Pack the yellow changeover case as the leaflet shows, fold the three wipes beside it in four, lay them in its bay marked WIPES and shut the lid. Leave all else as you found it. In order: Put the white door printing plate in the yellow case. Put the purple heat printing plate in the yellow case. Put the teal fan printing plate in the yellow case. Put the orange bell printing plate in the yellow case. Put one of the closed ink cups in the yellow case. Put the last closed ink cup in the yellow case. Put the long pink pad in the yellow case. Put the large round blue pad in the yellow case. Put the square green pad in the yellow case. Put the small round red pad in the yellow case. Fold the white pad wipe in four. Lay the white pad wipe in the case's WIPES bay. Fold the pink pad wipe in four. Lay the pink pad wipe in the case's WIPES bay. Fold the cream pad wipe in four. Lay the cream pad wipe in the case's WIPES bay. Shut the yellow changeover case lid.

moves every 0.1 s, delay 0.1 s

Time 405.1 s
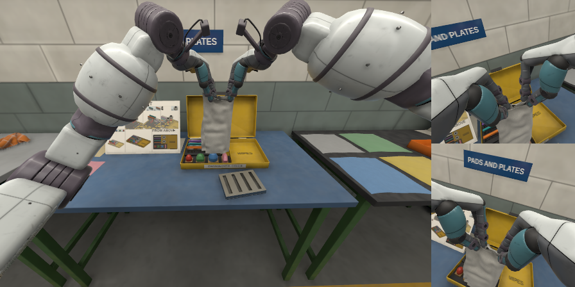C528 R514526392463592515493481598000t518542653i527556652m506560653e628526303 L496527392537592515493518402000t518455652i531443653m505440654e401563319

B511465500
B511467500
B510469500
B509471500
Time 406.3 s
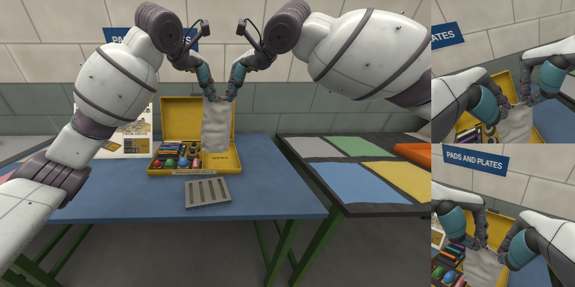C528 R514526392463592515493481598000t518542653i527556652m506560653e628526304 L496527392537592515493519402000t518455652i531443653m505440654e401563319

B503492500
B502494500
hold
hold
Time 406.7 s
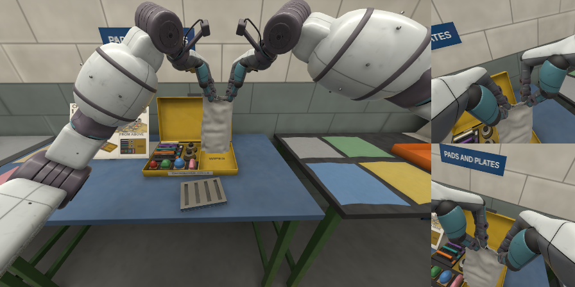C528 R514526392463592515493481598000t518542653i527556652m506560653e628526303 L496527392537592515493518402000t518455652i531443653m505440654e401563319

hold
hold
hold
hold
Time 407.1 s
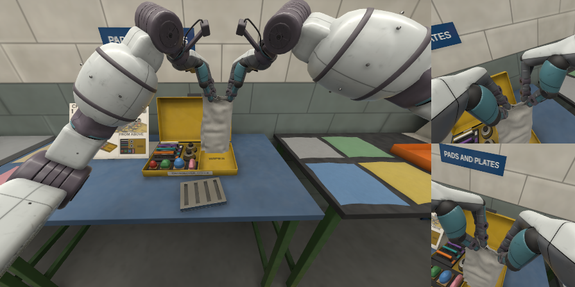C528 R514526392463592515493481598000t518542653i527556652m506560653e628526304 L496527392537592515493519402000t518455652i531443653m505440654e402563319

hold
hold
hold
R500500500
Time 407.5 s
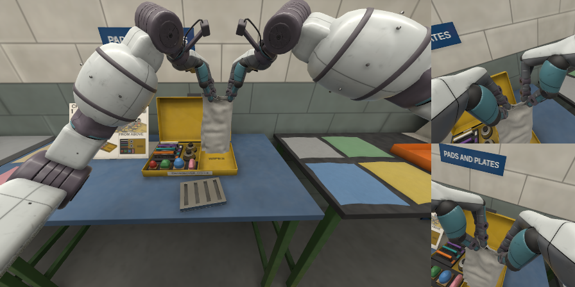C528 R514526392463592515493481598000t518542653i527556652m506560653e628526304 L496527392537592515493518402000t518455652i531443653m505440654e402563319

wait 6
L500500500
hold
hold
hold
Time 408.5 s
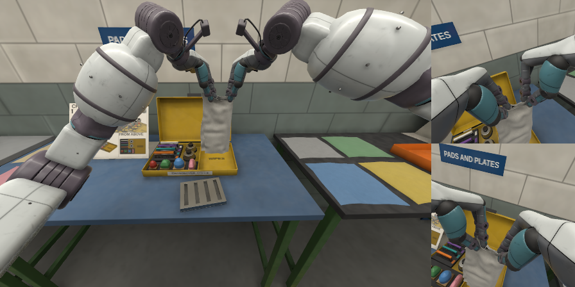C528 R514526392463592515493481598000t518542653i527556652m506560653e628526304 L496527392537592515493518402000t518455652i531443653m505440654e402563319

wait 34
R500501501 L500501501
R500503502 L499503502
R500507504 L499507504
R499511506501500500500 L499511506501500500500
R499514508 L499515508
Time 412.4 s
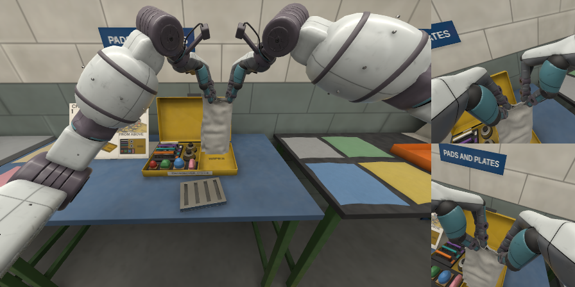C528 R514529394463592515493481598000t518542653i527556652m506560653e628528304 L496530394537592515493519402000t518455652i531443653m505440654e401565319

R499516509501500500500 L498516509501500500500
R499517510501500500500 L498518510501500500500
R499517510501500500500 L498519510502500500500
R499517511501500500500 L498518510
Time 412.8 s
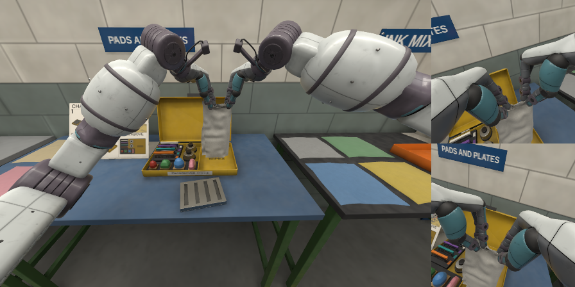C528 R514535398463591516493480598000t518542653i527556652m506560653e627532305 L495537398537591517493521402000t518455652i531443653m505440654e400570317

R499518511e500507501 L498517511501499500500
R499518511501500500500e498506502 L499518511
R500517511e498506502 L499518512501500500500
R500516512501500500500 L499516512
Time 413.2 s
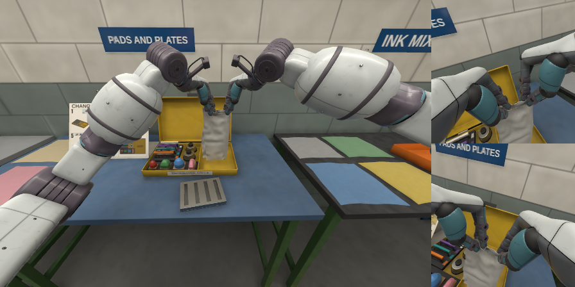C528 R513542402463591517493479597000t518542653i527556652m506560653e627534306 L495544402537591518494521403000t518455652i531443653m505440654e400573316

R500517513 L499518512
R500515514 L500515514
R500515514501501500500 L500516515
R501516515 L499516515
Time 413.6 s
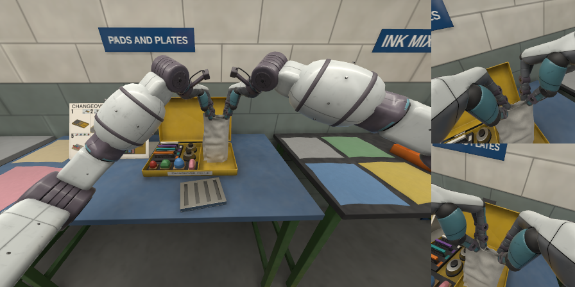C528 R513549408463591518493478597000t518542653i527556652m506560653e625538307 L495551408537591518493522403000t518455652i531443653m505440654e401577315

R500517516 L499516516501500500500
R500516517501500500500 L499515517
R500516517 L500515517
R500515517e494505504 L500516516501500500500e502504500
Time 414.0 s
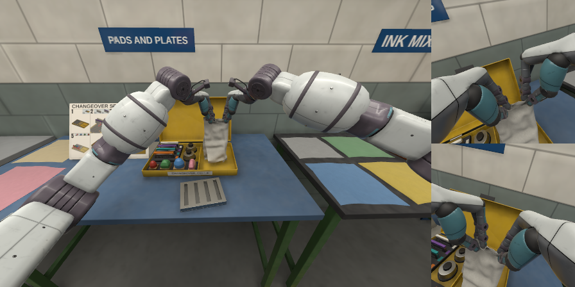C528 R513556415463591519494477597000t518542653i527556652m506560653e623541309 L495558415537591518493522403000t518455652i531443653m505440654e402580315

R500515516501500500500e494504504 L500516516e501504499
R500515516 L499516517
R500516517 L499516517501499500500
R500517517501500500500 L499516517
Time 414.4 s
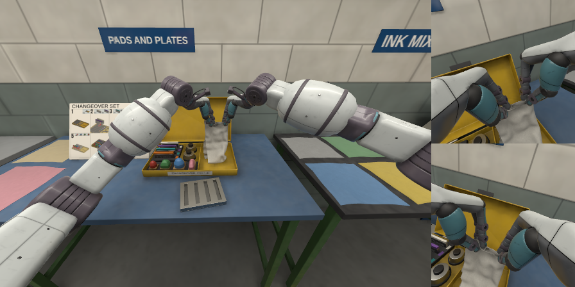C528 R513562422463591519493477597000t518542653i527556652m506560653e620544311 L495564422537591519493523403000t518455652i531443653m505440654e404581315

R500517517 L499516517501500500500
R500515517 L500515517
R500515517 L500515516501500500500
R500515516 L499514516
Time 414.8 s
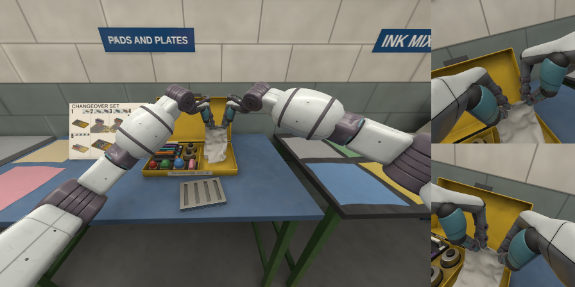C528 R513570430463591520493476597000t518542653i527556652m506560653e615549314 L494572430537591520493524403000t518455652i531443653m505440654e407584316

R500514515502501500500e493504504 L499514515502500500500
R500512513 L500512514
R500510511 L500511511
R500507508 L500507507
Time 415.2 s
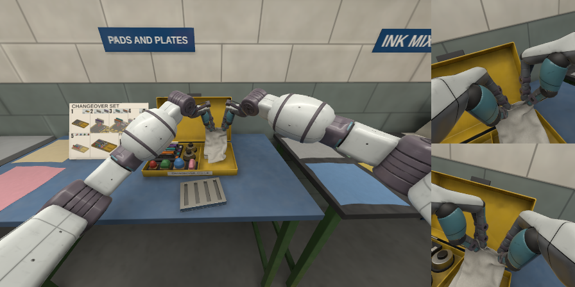C528 R512576436463590521494475597000t518542653i527556652m506560653e612551316 L494577436537591521493525403000t518455652i531443653m505440654e410585316

R501504505 L500504504
R500502501 L500501502
hold
hold
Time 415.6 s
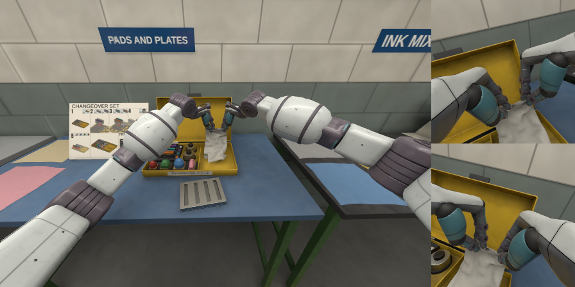C528 R512577437463590521494475597000t518542653i527556652m506560653e611551316 L494579437537591521493525403000t518455652i531443653m505440654e410585316

hold
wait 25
R501501499 L499501499
R501502497 L499502497
R500504494501500500500 L500503494501500500500
